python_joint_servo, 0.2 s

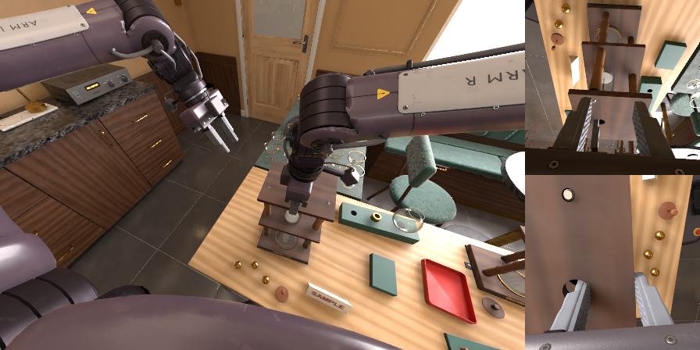R joints 130 16 -113 114 -64 31 104, 391 -21 350, -1 0 -100, -99 13 1, 41. L joints 134 51 -119 99 -70 51 45, 478 176 447, -9 -49 -87, 98 -17 0, 40. Torso joints 777. Base. Head 11 49. Camera 133 16 745, 64 13 -76, 19 -98 0
right.servo_j([2.272, 0.284, -1.971, 1.989, -1.122, 0.539, 1.822])
right.gripper.move(0.041)
left.servo_j([2.332, 0.893, -2.082, 1.725, -1.216, 0.883, 0.785])
left.gripper.move(0.040)
torso.move(0.777)
base.move(0.000, 0.000, 0.000)
head.move(0.195, 0.854)

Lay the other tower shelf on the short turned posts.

right.servo_j([2.269, 0.283, -1.973, 1.990, -1.121, 0.532, 1.822])
right.gripper.move(0.031)
left.servo_j([2.333, 0.894, -2.081, 1.726, -1.216, 0.883, 0.786])
base.move(0.000, 0.000, 0.001)
